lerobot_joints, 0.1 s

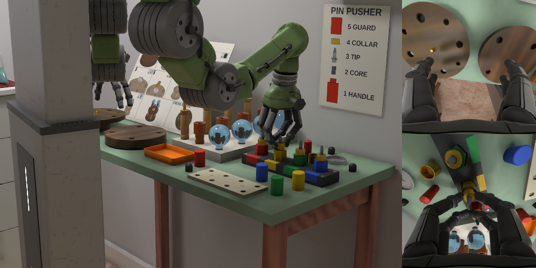R joints -20 -15 50 74 140 132 -20, 443 -26 72, 2 15 -99, -100 10 0, 17, tips 18 -16 146, 18 17 146, -18 5 143, -18 -5 143. L joints 69 -31 59 87 66 -155 107, 196 494 109, 0 0 -100, 34 -94 0, 126, tips 18 74 147, 18 -74 147, -18 -74 147, -18 74 147. Torso joints 751. Base. Camera -422 -1125 448, 49 84 -25, 86 -50 0
{"right_j1.pos": -20.5, "right_j2.pos": -15.5, "right_j3.pos": 50.2, "right_j4.pos": 73.9, "right_j5.pos": 139.9, "right_j6.pos": 131.7, "right_j7.pos": -19.9, "right_grip.pos": 13, "right_thumb_x.pos": 18.1, "right_thumb_y.pos": -15.6, "right_thumb_z.pos": 146.2, "right_index_x.pos": 18.4, "right_index_y.pos": 16.9, "right_index_z.pos": 146.4, "right_middle_x.pos": -18.4, "right_middle_y.pos": 5.5, "right_middle_z.pos": 143.1, "right_ring_x.pos": -18.4, "right_ring_y.pos": -5.5, "right_ring_z.pos": 142.9, "left_j1.pos": 68.8, "left_j2.pos": -30.6, "left_j3.pos": 59.0, "left_j4.pos": 87.1, "left_j5.pos": 66.2, "left_j6.pos": -155.1, "left_j7.pos": 107.4, "left_grip.pos": 100, "left_thumb_x.pos": 18.4, "left_thumb_y.pos": 74.0, "left_thumb_z.pos": 146.6, "left_index_x.pos": 18.4, "left_index_y.pos": -74.1, "left_index_z.pos": 146.5, "left_middle_x.pos": -18.4, "left_middle_y.pos": -74.1, "left_middle_z.pos": 146.5, "left_ring_x.pos": -18.4, "left_ring_y.pos": 74.1, "left_ring_z.pos": 146.5, "t1.pos": 751.2, "forward.pos": 0.0, "left.pos": 0.0, "turn_left.pos": 0.0}

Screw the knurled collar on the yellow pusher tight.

{"right_j1.pos": -21.6, "right_j2.pos": -14.4, "right_j3.pos": 45.4, "right_j4.pos": 79.4, "right_j5.pos": 138.5, "right_j6.pos": 129.4, "right_j7.pos": 9.2, "right_grip.pos": 1, "right_thumb_x.pos": 18.2, "right_thumb_y.pos": 0.9, "right_thumb_z.pos": 139.2, "right_index_x.pos": 18.4, "right_index_y.pos": -7.0, "right_index_z.pos": 136.2, "right_middle_x.pos": -18.4, "right_middle_y.pos": -7.3, "right_middle_z.pos": 136.0, "right_ring_x.pos": -18.4, "right_ring_y.pos": 6.6, "right_ring_z.pos": 136.2, "left_j1.pos": 68.7, "left_j2.pos": -30.6, "left_j3.pos": 59.0, "left_j4.pos": 87.1, "left_j5.pos": 66.2, "left_j6.pos": -155.1, "left_j7.pos": 107.5, "left_grip.pos": 100, "left_thumb_x.pos": 18.4, "left_thumb_y.pos": 74.0, "left_thumb_z.pos": 146.6, "left_index_x.pos": 18.4, "left_index_y.pos": -74.1, "left_index_z.pos": 146.5, "left_middle_x.pos": -18.4, "left_middle_y.pos": -74.1, "left_middle_z.pos": 146.5, "left_ring_x.pos": -18.4, "left_ring_y.pos": 74.1, "left_ring_z.pos": 146.5, "t1.pos": 751.2, "forward.pos": 0.0, "left.pos": 0.0, "turn_left.pos": 0.0}
